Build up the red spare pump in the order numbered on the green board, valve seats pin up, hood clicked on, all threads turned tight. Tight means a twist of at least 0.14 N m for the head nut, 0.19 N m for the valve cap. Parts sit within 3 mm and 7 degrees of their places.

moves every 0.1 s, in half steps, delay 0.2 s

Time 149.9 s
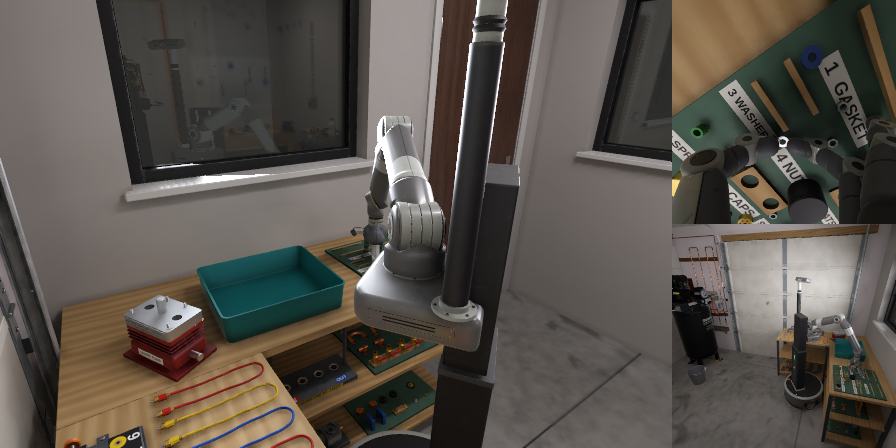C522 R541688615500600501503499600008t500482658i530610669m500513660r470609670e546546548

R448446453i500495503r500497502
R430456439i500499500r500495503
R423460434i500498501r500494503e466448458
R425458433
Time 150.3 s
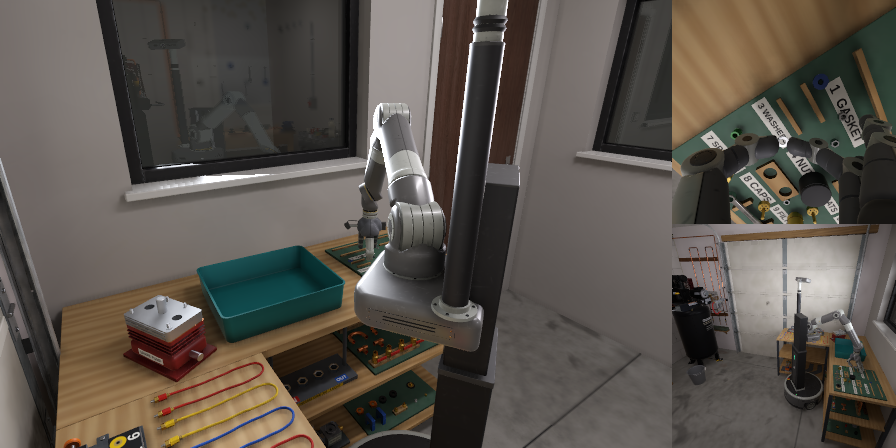C522 R532678607500600501503499600008t500482658i530604672m500513660r470608670e542536543

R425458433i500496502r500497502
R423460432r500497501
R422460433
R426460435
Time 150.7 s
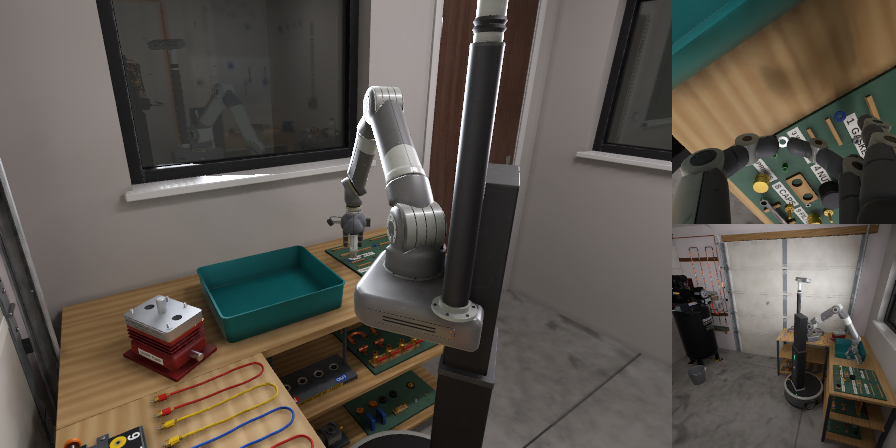C522 R515669592500600501503499600008t500482658i530602673m500513660r470602673e534524532

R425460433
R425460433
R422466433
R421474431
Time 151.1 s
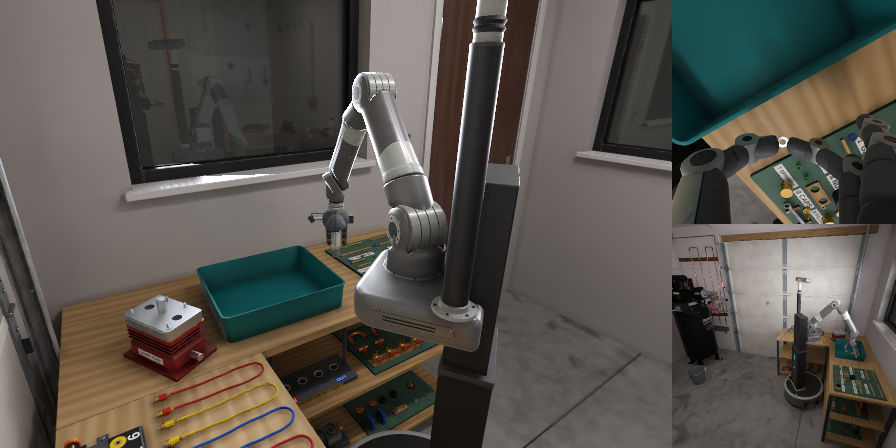C522 R498660576500600501503499600008t500482658i530601673m500513660r470599674e526515520

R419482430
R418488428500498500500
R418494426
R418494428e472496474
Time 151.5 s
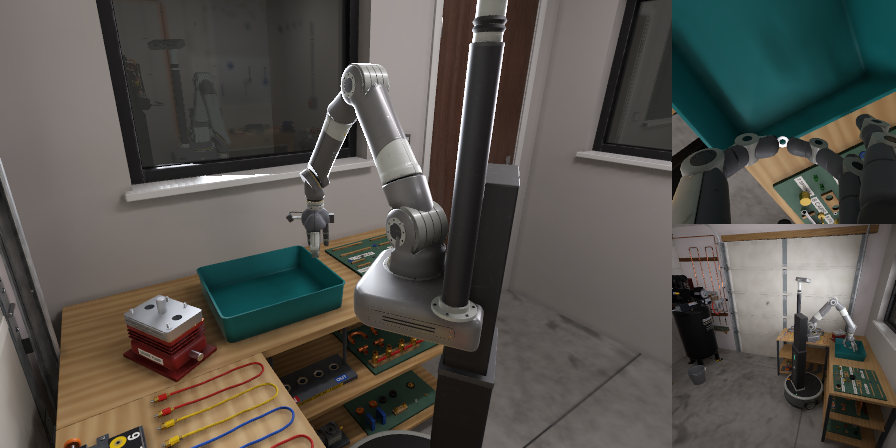C522 R480654561500600501503499600008t500482658i530601673m500513660r470600673e519510509

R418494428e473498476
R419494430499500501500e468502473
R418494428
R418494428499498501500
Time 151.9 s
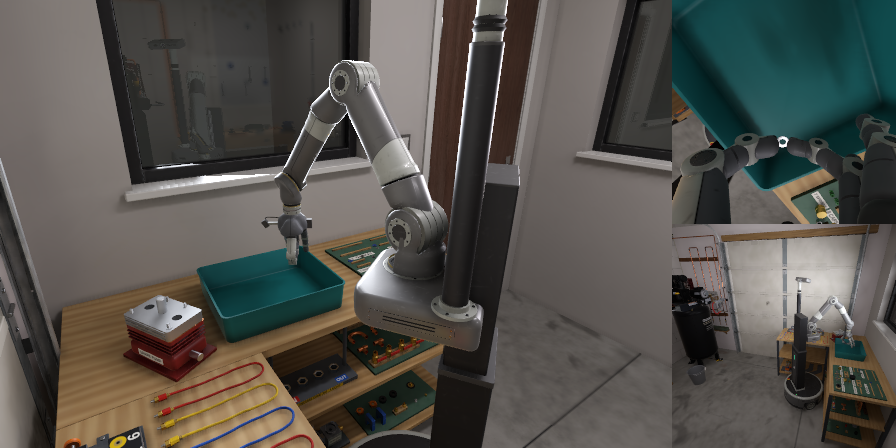C522 R462653544500600501502499600008t500482658i530601673m500513660r470600673e512509502

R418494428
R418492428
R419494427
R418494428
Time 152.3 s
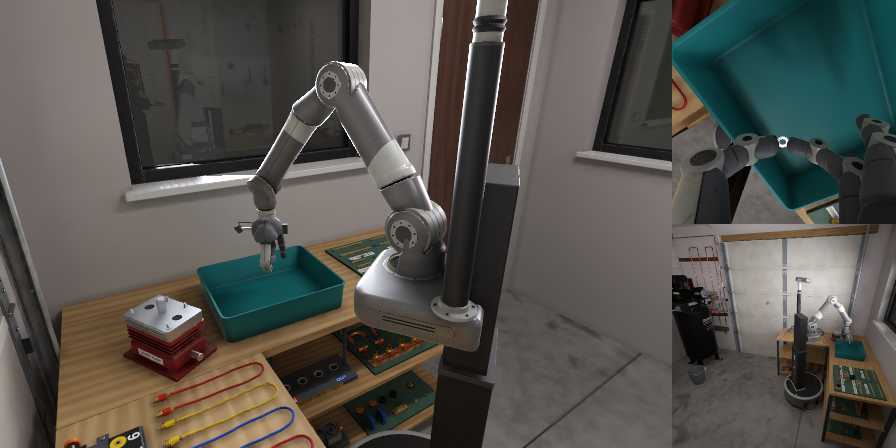C522 R444651528500600500501500600008t500482658i530601673m500513660r470600673e504510495

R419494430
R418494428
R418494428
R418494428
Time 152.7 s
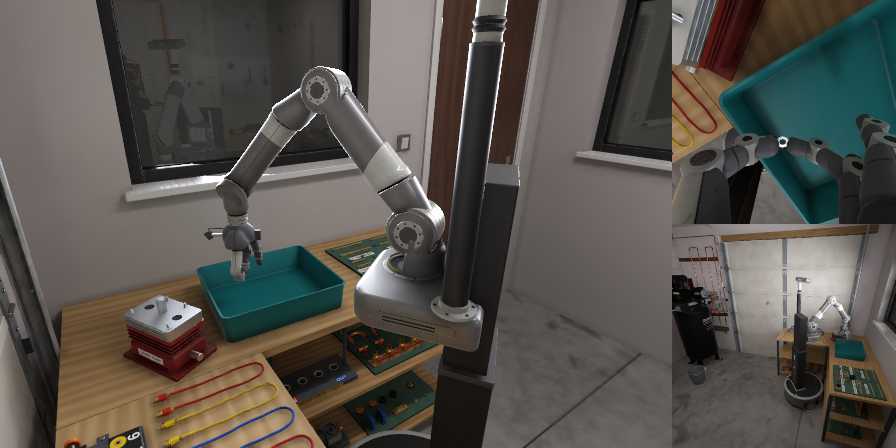C522 R426650512500600500501500600008t500482658i530601673m500513660r470600673e495513488

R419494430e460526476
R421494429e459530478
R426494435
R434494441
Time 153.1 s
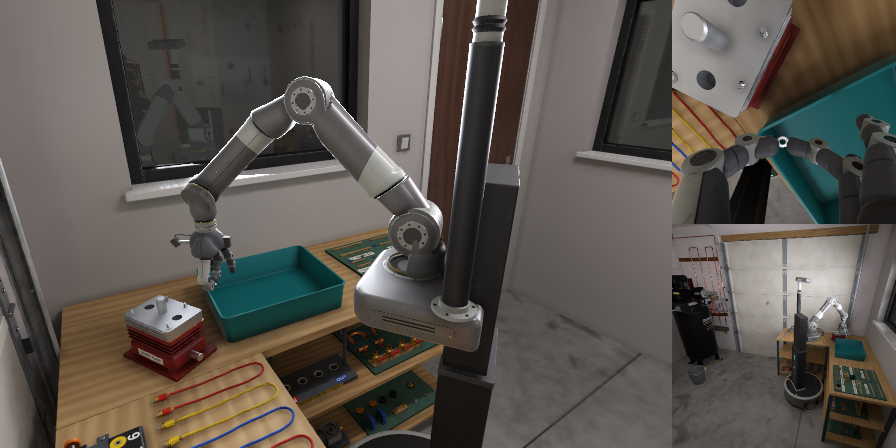C522 R407649495500600500501500600008t500482658i530601673m500513660r470600673e485519482

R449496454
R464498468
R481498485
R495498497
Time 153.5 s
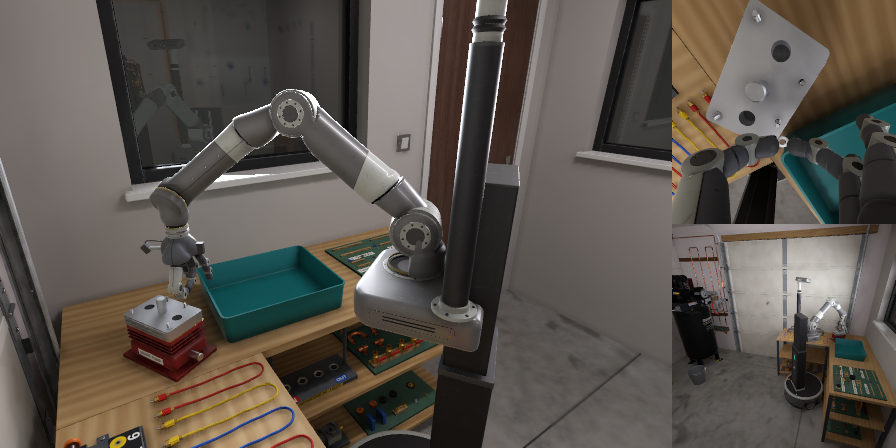C522 R394648483500600500501500600008t500482658i530601673m500513660r470600673e477525476

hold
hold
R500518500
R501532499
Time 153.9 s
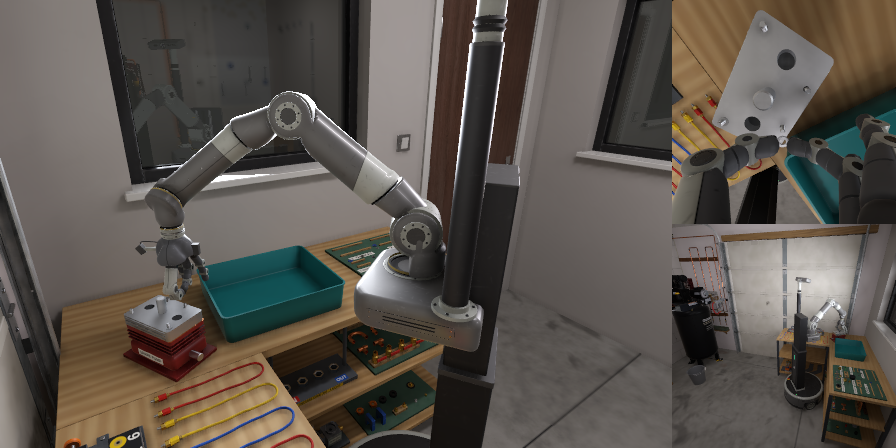C522 R392647482500600500501500600008t500482658i530601673m500513660r470600673e476526475

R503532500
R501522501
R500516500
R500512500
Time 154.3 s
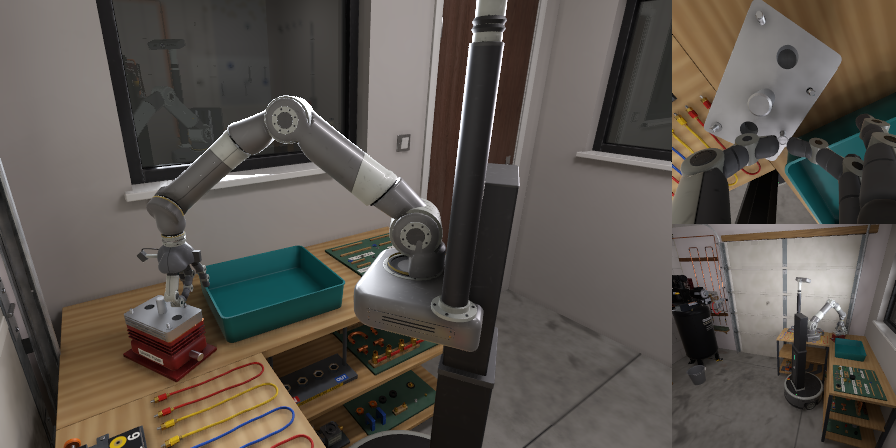C522 R392653482500600500501500600008t500482658i530601673m500513660r470600673e474528475

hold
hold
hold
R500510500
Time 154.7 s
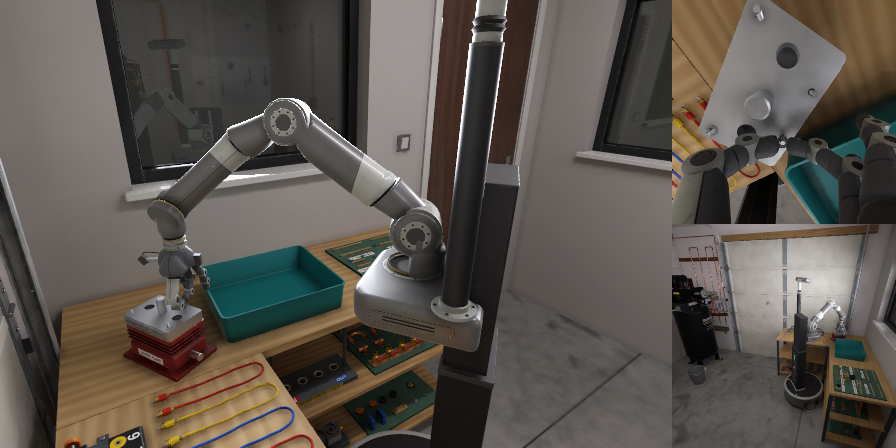C522 R392655482500600500501500600007t500482658i530601673m500513660r470600673e473530475

R500520500i500499500m500497499
Rt500501500m500499500
Rt500499500i500501500m500501500
Rt500497500i500501500m500502500
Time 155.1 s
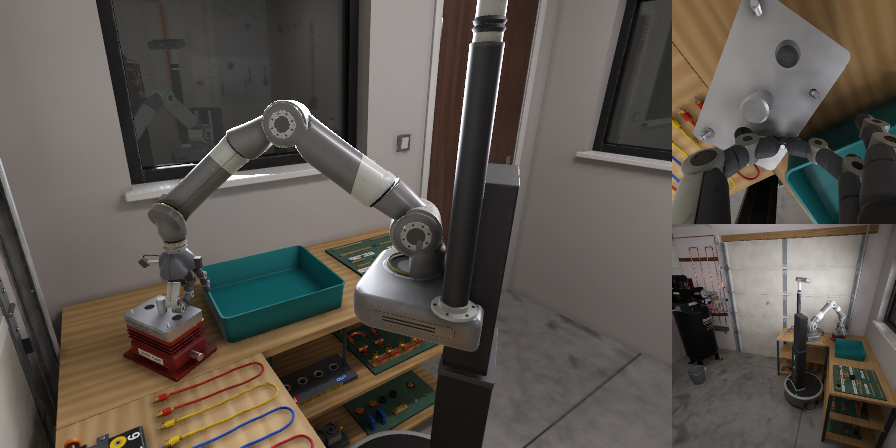C522 R392658482500600500501500600007t500482658i530600674m500513660r470600673e472531476

R500500500t500496500m500504500
Ri500509494m500505500r500510494
Ri500515490r500517490
Ri500516489r500518489
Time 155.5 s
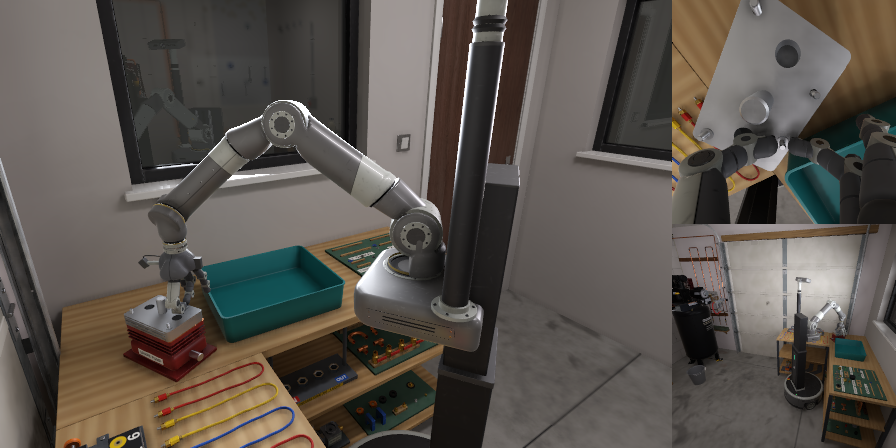C522 R392658482500600500501500600012t500480658i530601673m500516660r470600673e473531475

R503496503i500513491r500514490
R513478512i500509493r500509493
R528460529500498500500i500506495r500506495
R551470551i500504497
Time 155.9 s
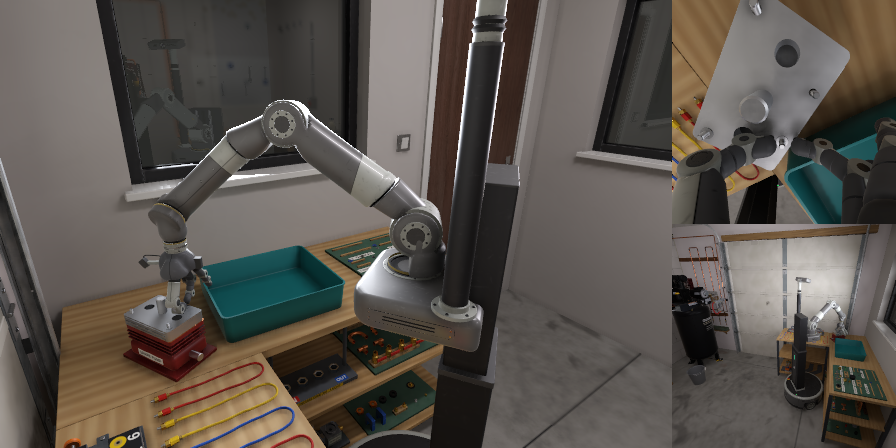C522 R393657483500600500501500600016t500479658i530620661m500519660r470619661e473531476

R570494569
R576506574i500501499r500501499
R579506574500498497500
R579506571e540476539
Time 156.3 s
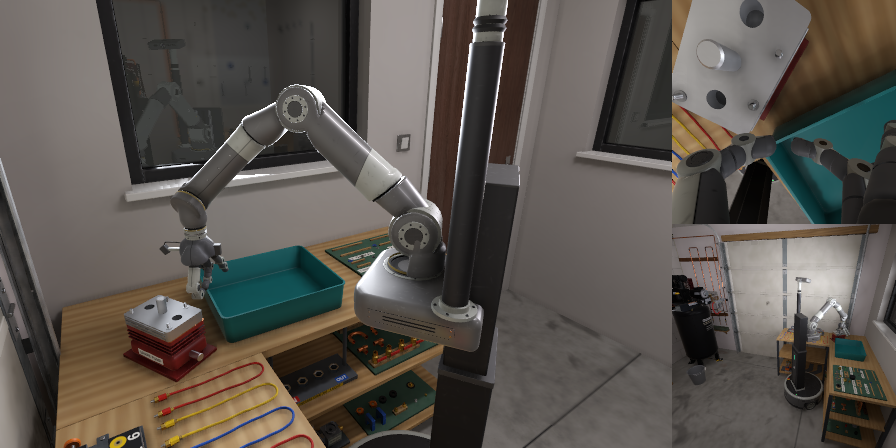C522 R405653495499600500500500600017t500478658i530625657m500519660r470624658e481523480

R579506571500498500500
R582506572
R584506567
R584506567
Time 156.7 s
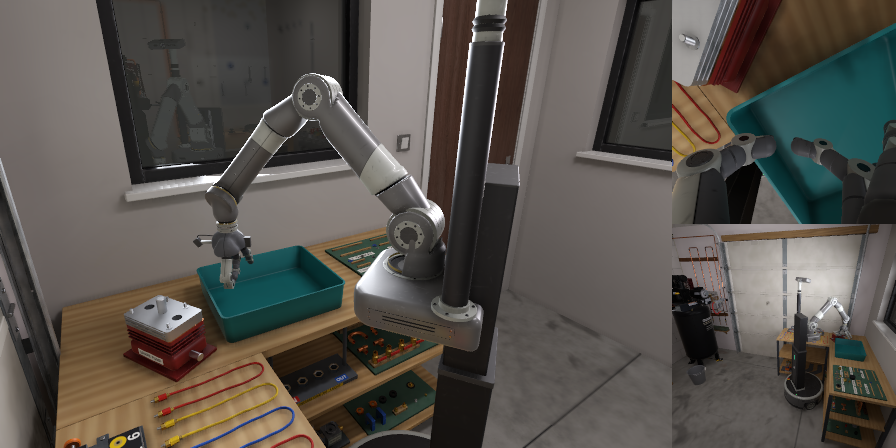C522 R423654511500600500499500600017t500478658i530624657m500519660r470624657e490517488

R584506567501498499500
R584506565
R584506565
R587506565499498499500
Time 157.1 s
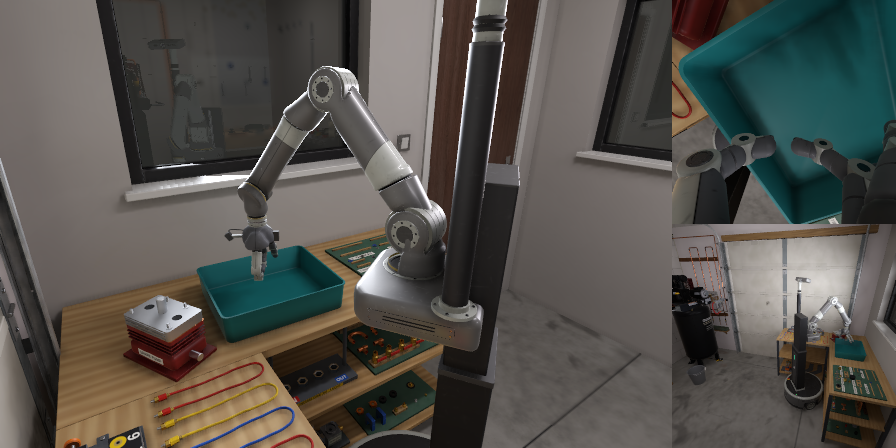C522 R442655526500600500497499600017t500478658i530624657m500519660r470624657e499513495

R588506563
R590506559
R589506558
R589506558501498499500
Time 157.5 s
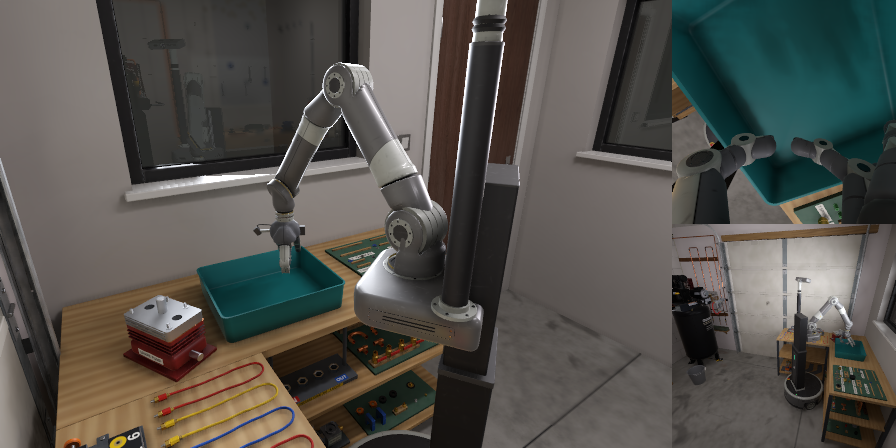C522 R461657541500600500496500600017t500478658i530624657m500519660r470624657e508511501

R591506558
R592504555e549500531
R592504555500500500500e551502530
R593506554500498500500
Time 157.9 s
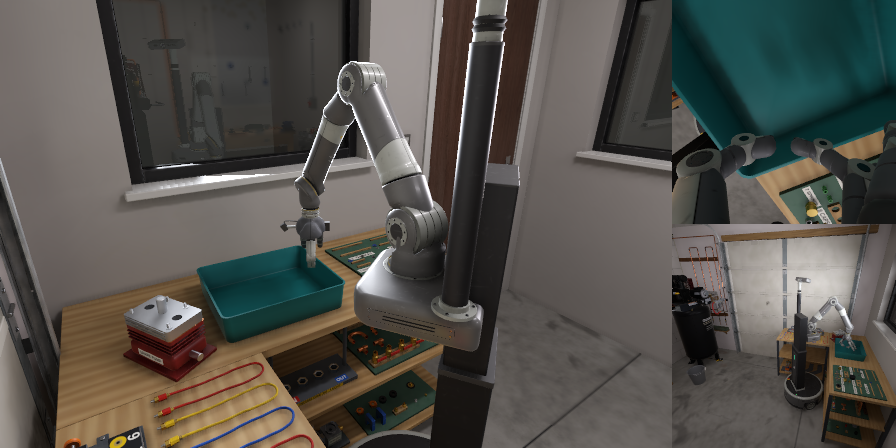C522 R482658554500600500495500600017t500478658i530624657m500519660r470624657e517510507

R593510551
R595512550
R596512548
R595514547500498500500
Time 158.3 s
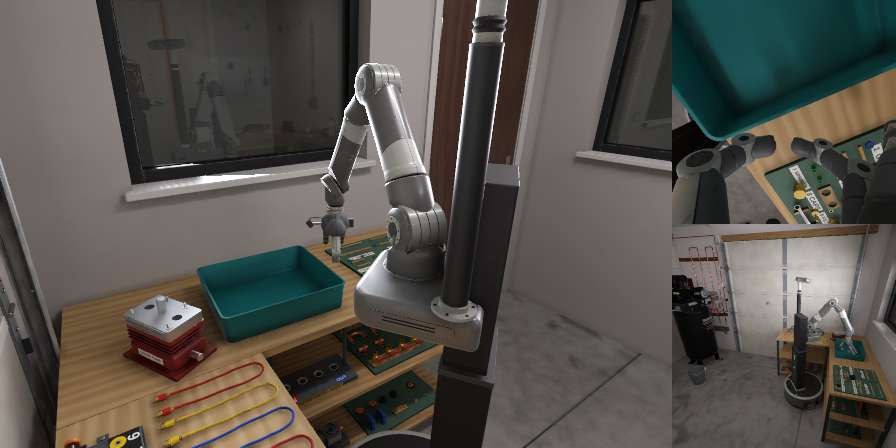C522 R502660566500600500494500600017t500478658i530624657m500519660r470624657e528510514

R595516547
R596516545
R598514544501500499500
R598514541501498499500
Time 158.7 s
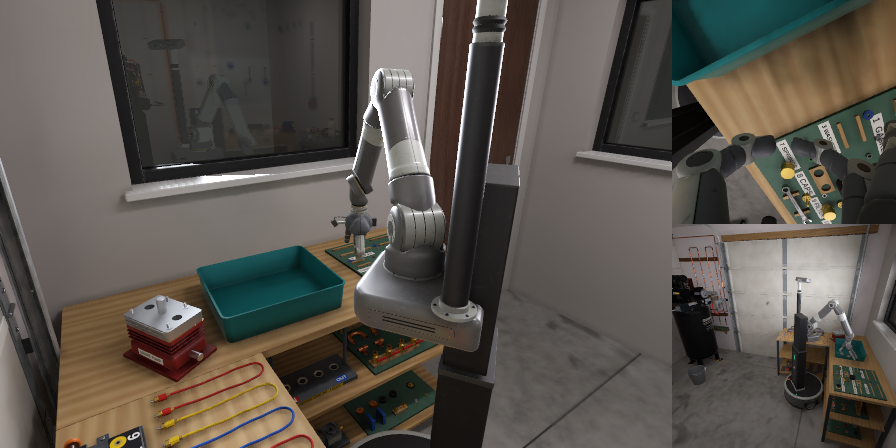C522 R524663576500600500493500600017t500478658i530624657m500519660r470624657e538513521

R597516540
R598516538
R600516537
R598514536501498499500e561526521
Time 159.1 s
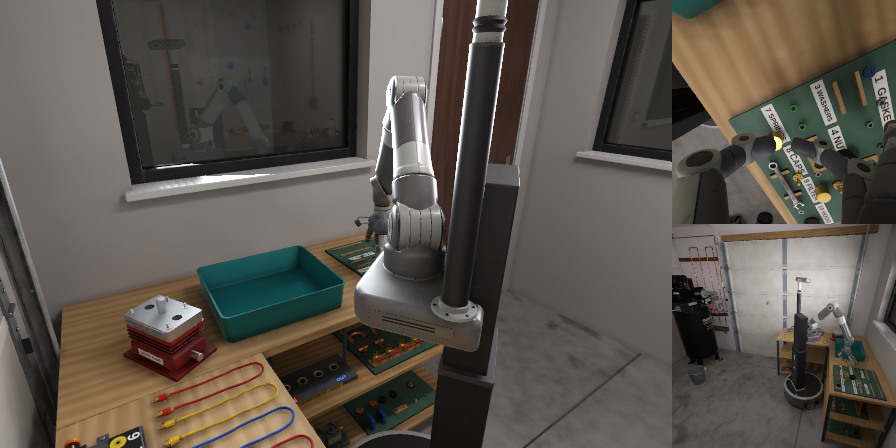C522 R546667586500600500492500600017t500478658i530624657m500519660r470624657e549518527

R598514536e561528518
R601516533e556530517
R600516531500498500500
R602514530
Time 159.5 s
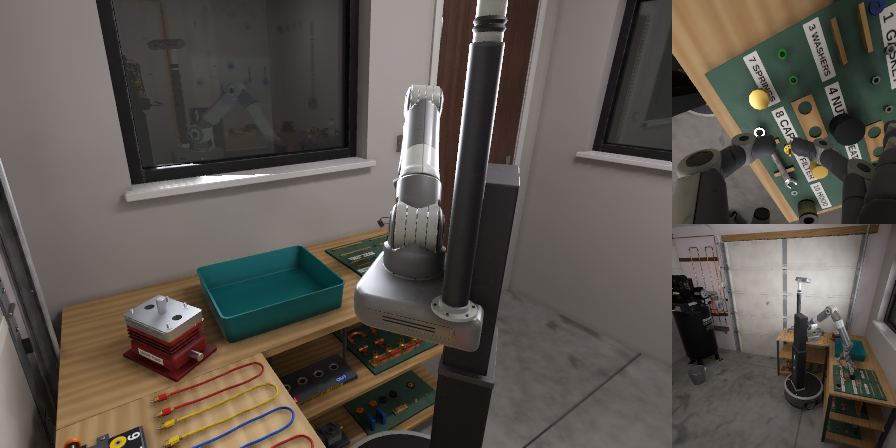C522 R568670594500600500491500600017t500478658i530624657m500519660r470624657e562524532

R603516529
R603516529501498499500
R602514527
R595514523
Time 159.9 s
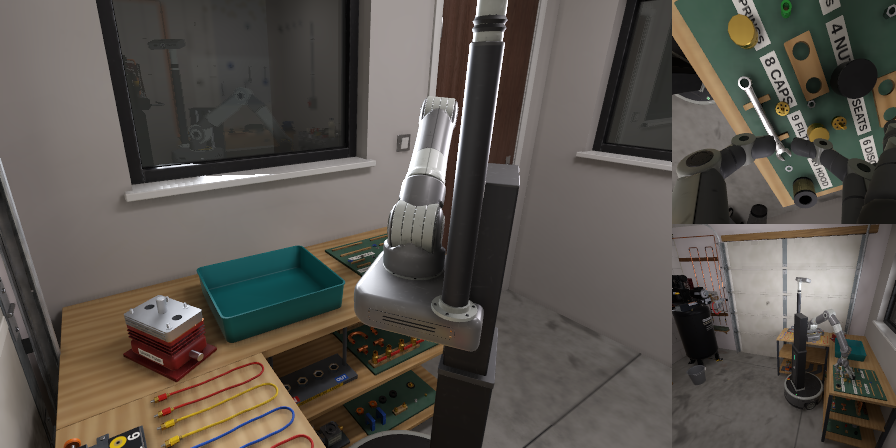C522 R591674601500600499490501599017t500478658i530624657m500519660r470624657e575532535

R584512519
R564510515
R546506510501498499500
R522504504
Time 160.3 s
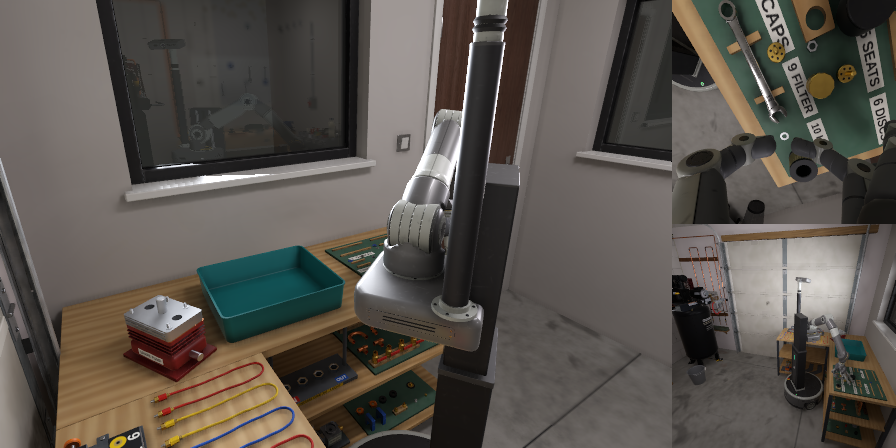C522 R613677607500600500489500599017t500478658i530624657m500519660r470624657e587542537

R506500500
hold
hold
R500526500m500501500
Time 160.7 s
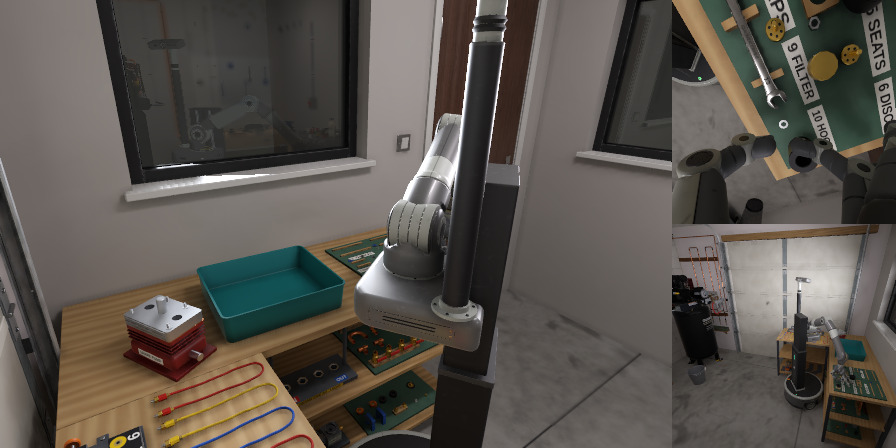C522 R616678607500600500488500599017t500478658i530624657m500519660r470624657e589544538

R500550500
R499554501
R499542501
R499532499
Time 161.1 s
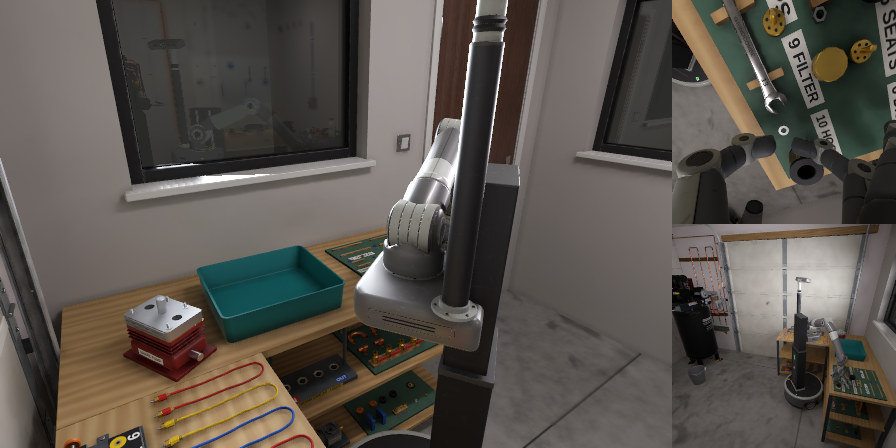C522 R616685607500600500488500599017t500478658i530624657m500519660r470624657e589547539

R501520499
R500508500
hold
hold
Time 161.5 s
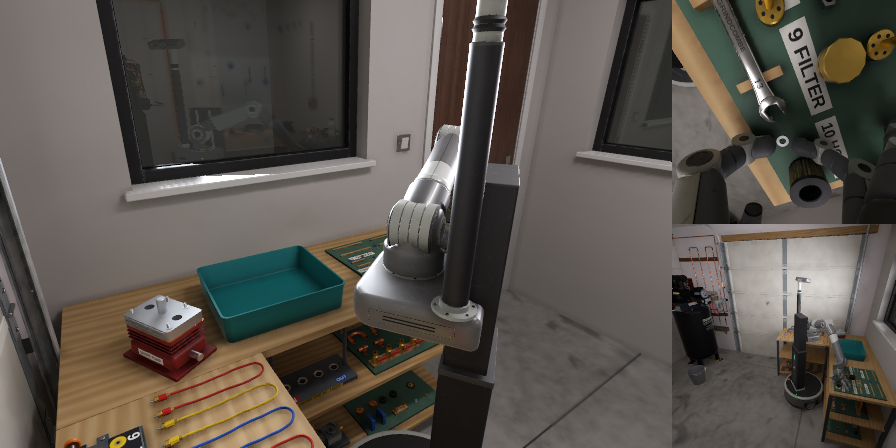C522 R616691608501600500488500599017t500478658i530624657m500519660r470624657e590552541

Rt500504500m500496500
Rt500505500
Rm500495500
R500502500t500504500m500496500
Rm500496500
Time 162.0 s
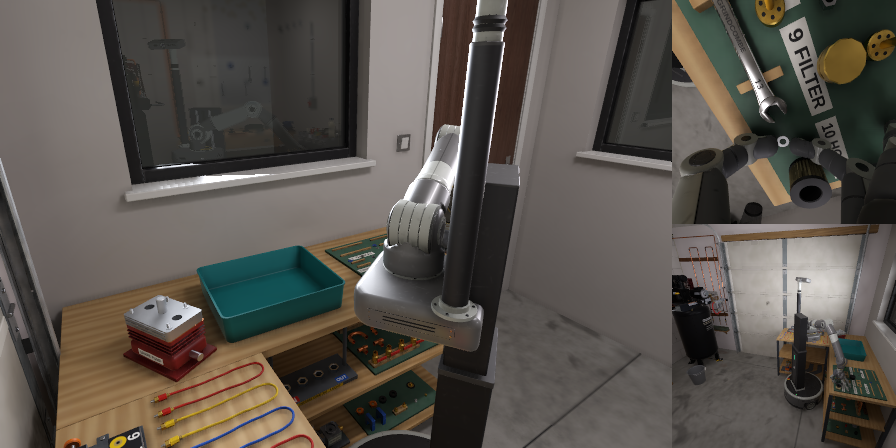C522 R615691607501600500488500599011t500482657i530624657m500516660r470624657e590552541

Rt500500501m500499501
Rt500500499i500499501m500498499r500499501
Rt500501498i500493506m500496497r500493506
hold
Rt500503499i500492506m500495498r500492506
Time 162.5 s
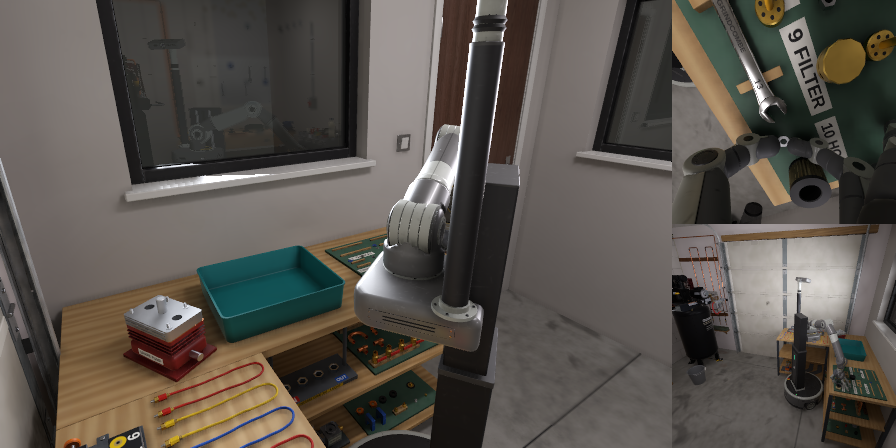C522 R615691608501600500488500599007t500483658i530624657m500514660r470624657e590552541

Ri500492506r500492506
hold
Ri500492506r500492506
hold
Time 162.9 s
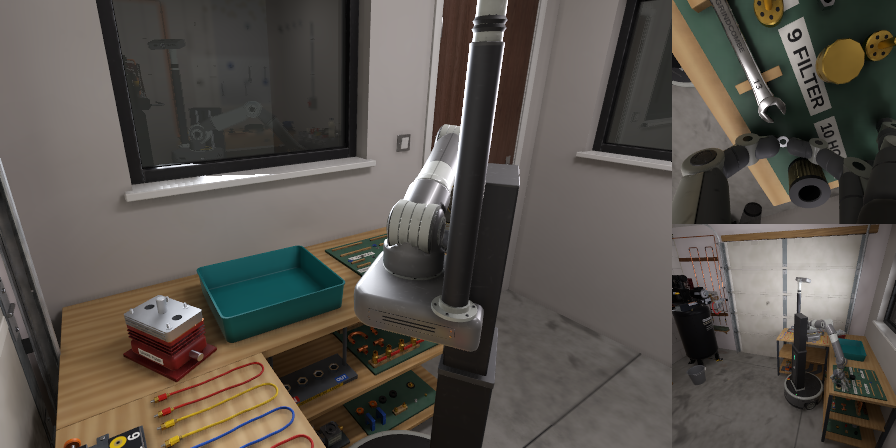C522 R615691608501600501488499599007t500483658i530618662m500514660r470618662e590552541

R502498496i500492505r500492505
R500492494i500492505r500492505
R500486497i500492505r500492505
R497478497i500492505r500492505
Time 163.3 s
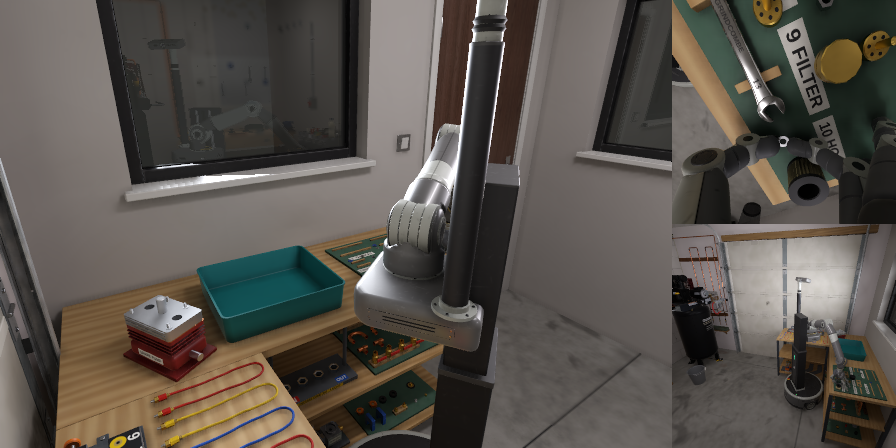C522 R616690608500600502488498599007t500483658i530614665m500514660r470614666e590552541

R482462492499502501500i500493504r500492504
R463450485499504501500i500493504r500494504
R436448476500504500500
R414456469499506499500
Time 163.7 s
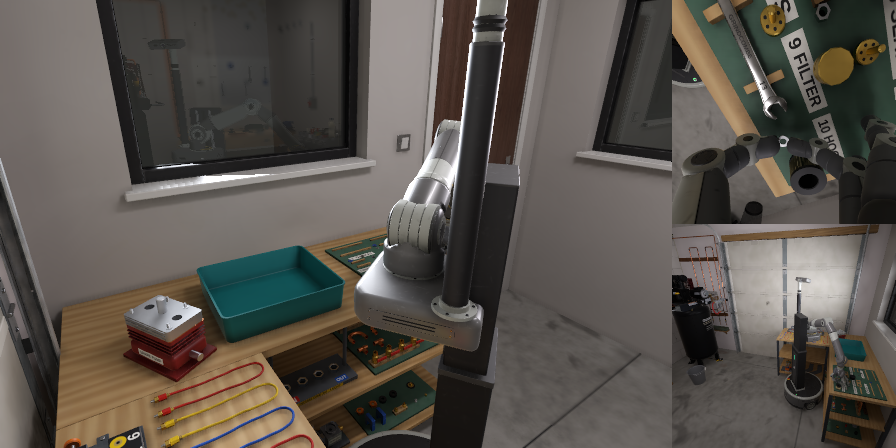C522 R614685607500600501489499599007t500483658i530604671m500514660r470604672e589547539

R407464465497506500500
R406470463499506501500e455450479
R405476462499506501500e455454479
R403480463499506501500
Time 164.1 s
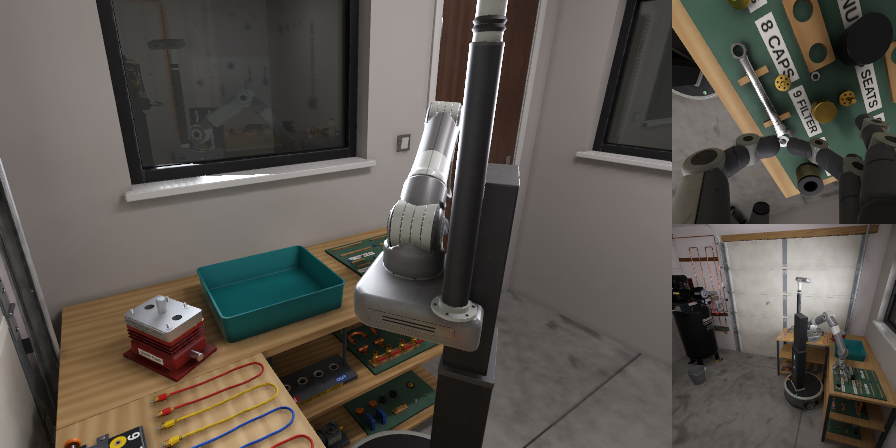C522 R594674599500600501494500600007t500483658i530600674m500514660r470601674e576530534

R402482462500508500500
R403484460499508501500
R403482460499506501500
R403482460499506501500
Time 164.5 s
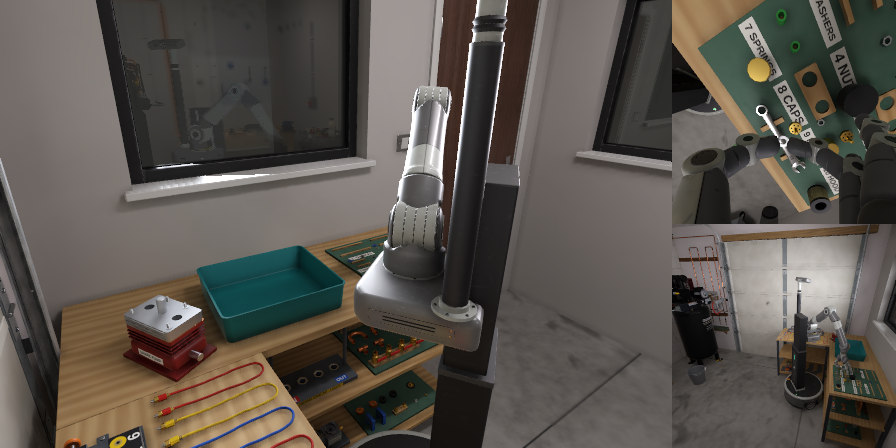C522 R575670592500600501499499600007t500483658i530600674m500514660r470600674e566523530

R403482460497506500500
R403482460499506499500
R405482459500506500500
R405484459499506501500
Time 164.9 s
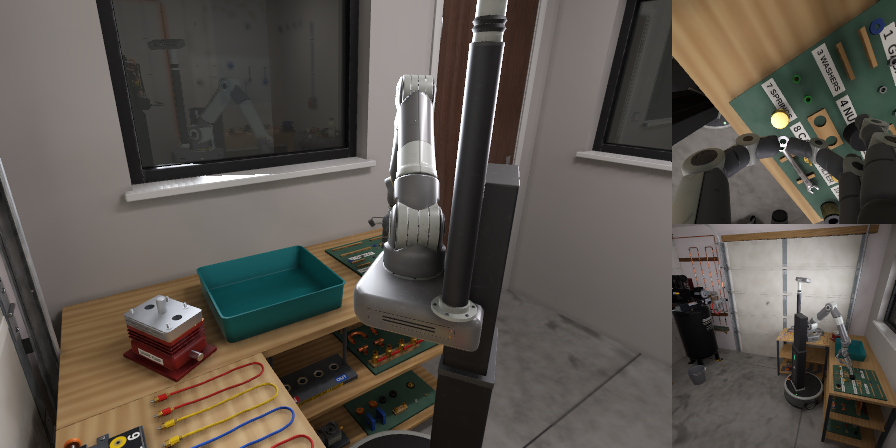C522 R554666582500600500504500600007t500483658i530600674m500514660r470600674e554516525

R405484459499506501500
R405482459499506501500
R405482456500506500500
R405482456500506500500
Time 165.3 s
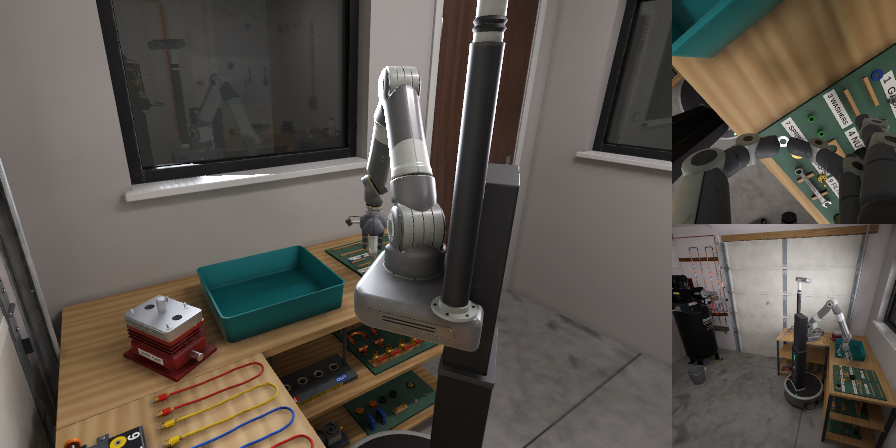C522 R532662573501600500509500600007t500483658i530600674m500514660r470600674e541511518

R405482459499506501500e466488471
R406484458499508501500
R408484456500508500500
R405484453500506500500
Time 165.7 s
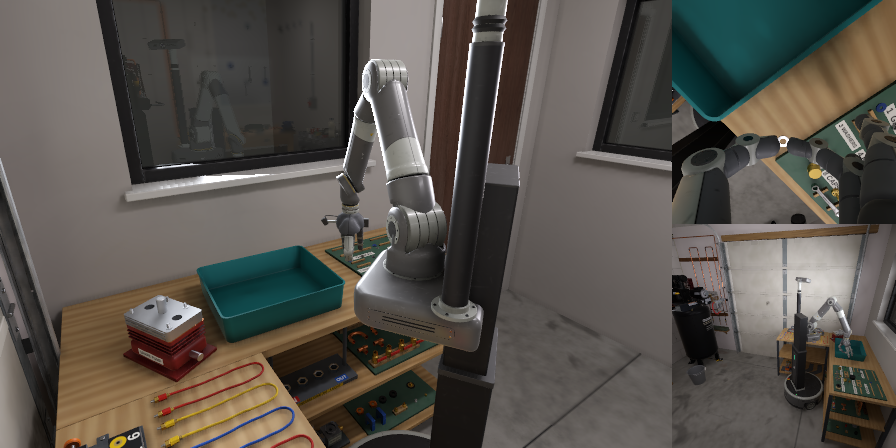C522 R511658563501600500514500599007t500483658i530600674m500514660r470600674e531508511

R404488455499506501500
R405490456499506501500
R406494455499506501500
R405494453501506501500
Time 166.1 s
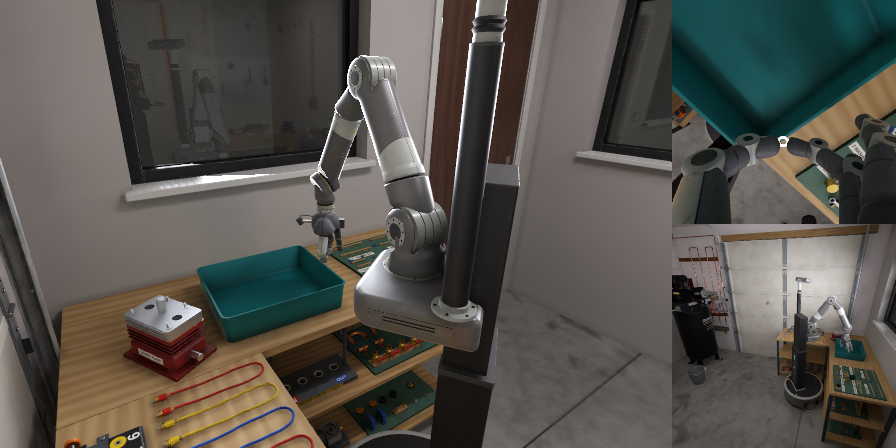C522 R489655553501600500520500598007t500483658i530600674m500514660r470600674e522506504

R407494452500506500500
R407494452499506501500
R407494452499506501500
R407494452501506501500
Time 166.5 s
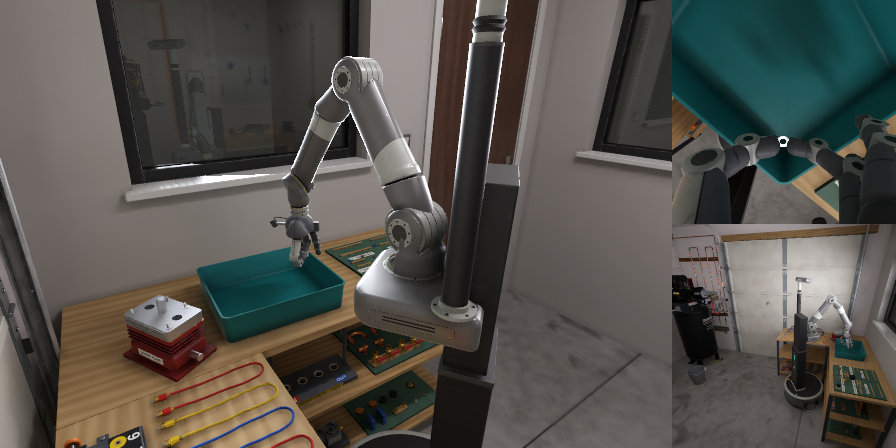C522 R468653542501600500524499597007t500483658i530600674m500514660r470600674e512507499

R405494450501506501500e460514485
R407494449499506501500
R408494451499506501500
R408494451501506501500
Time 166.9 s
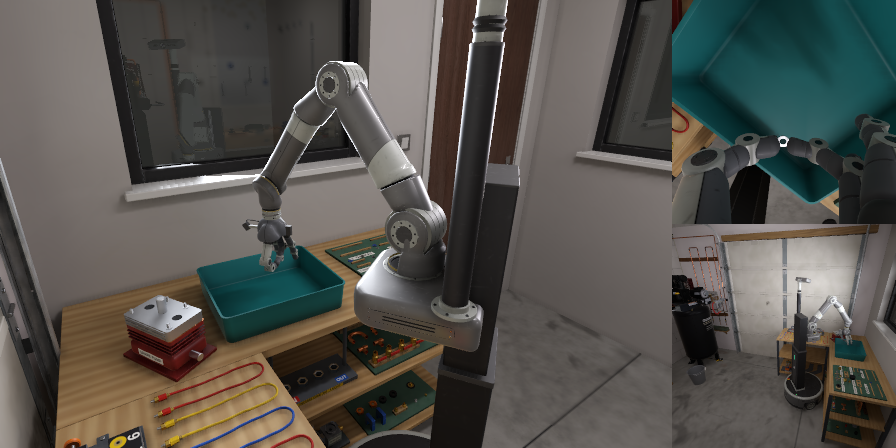C522 R447652531501600501529499596007t500483658i530600674m500514660r470600674e503510494

R407494449501506501500
R407494449499506501500
R410494449499506501500
R410494449500506500500
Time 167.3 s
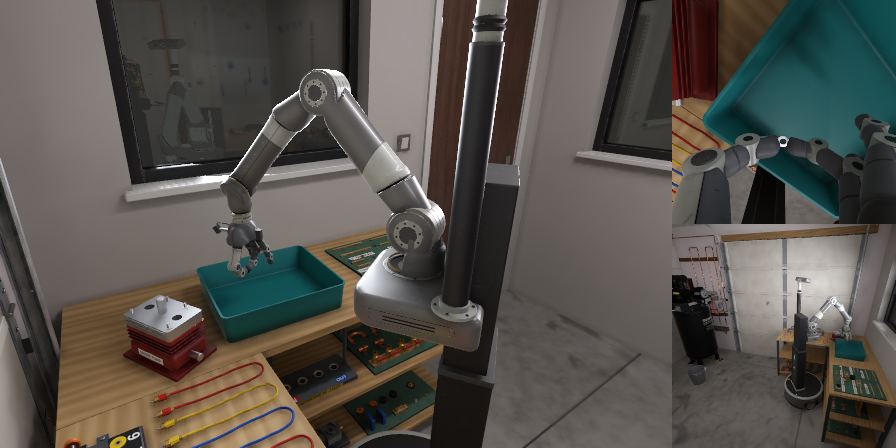C522 R426651519500600501534499594007t500483658i530600674m500514660r470600674e493515489

R408494448501508501500
R408494448500508503500
R410494446499506501500
R411494448500506500500
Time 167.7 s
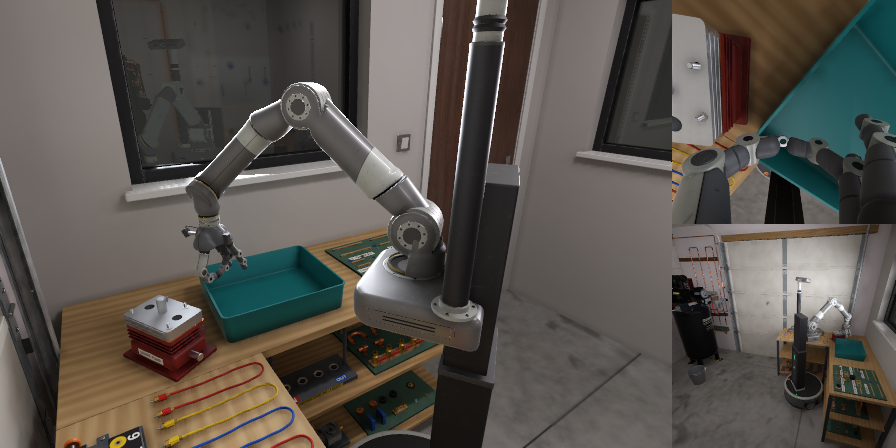C522 R406649508501600500539499592007t500483658i530600674m500514660r470600674e482522484

R417496451501506501500
R427496457500506503500
R445496468
R460498476
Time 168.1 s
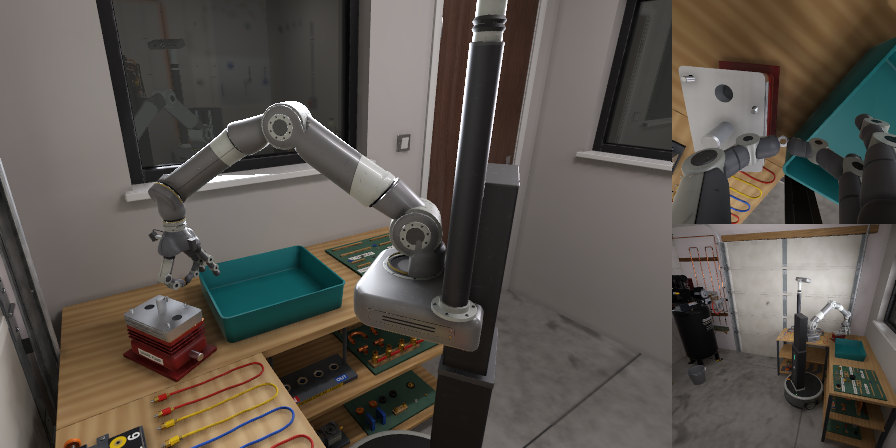C522 R386648496501600500544499590007t500483658i530600674m500514660r470600674e471533477

R478498487
R495498497500502500500
R501500501
hold
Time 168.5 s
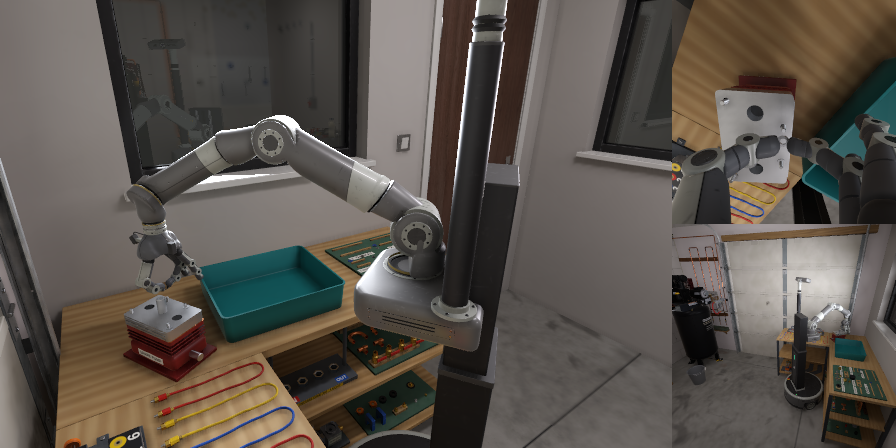C522 R377648490500600500545500589007t500483658i530600674m500514660r470600674e466540475

hold
hold
R501516501
R501532501e495512510
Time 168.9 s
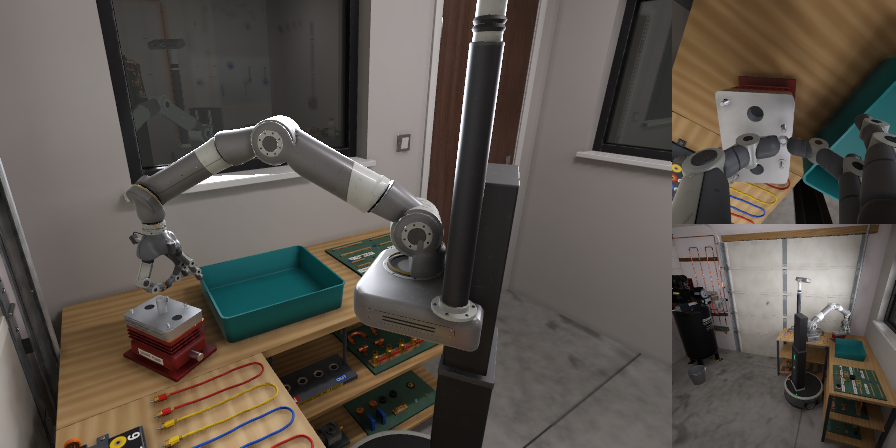C522 R377648490501600500546500589007t500483658i530600674m500514660r470600674e466540475

R500532500
R499520501
R501514499
R501510499
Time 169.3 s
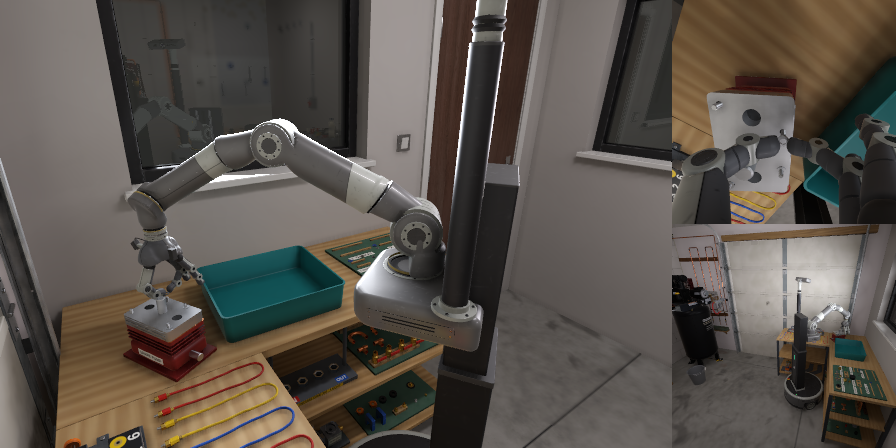C522 R377653490501600500546500589007t500483658i530600674m500514660r470600674e465542476

R500506500
hold
hold
hold
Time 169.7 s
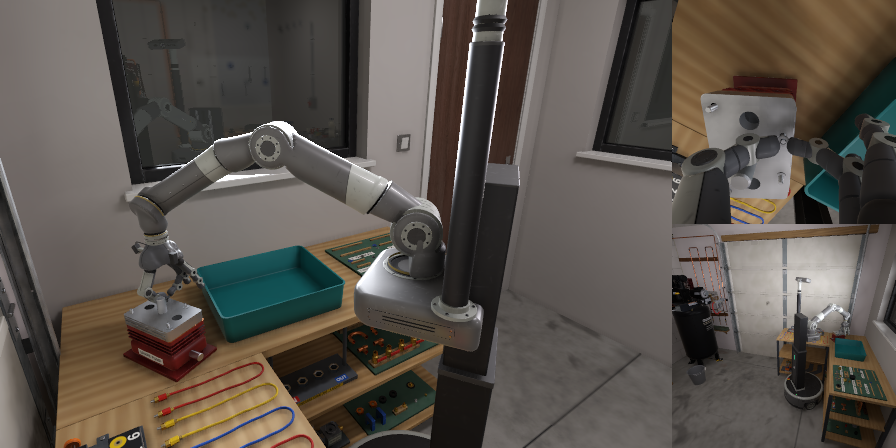C522 R377655490501600500546500589007t500483658i530600674m500514660r470600674e464543476

R500510500
R500518500t500502499m500497499r500501499
R500514500t500501500m500499500r500500499
Rt500499500m500501500r500500501
Rt500497500m500502500r500500501
